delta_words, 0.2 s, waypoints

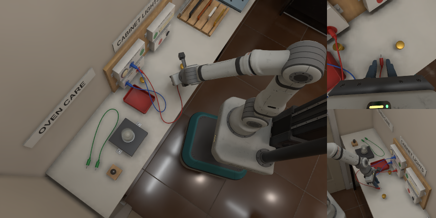R 128 980 486, -18 90 39, 90 0 43, 26. Base. Camera 1036, 6 95 31, 100 -6 0

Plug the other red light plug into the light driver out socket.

R left 1 down 34 away 2 B499500500
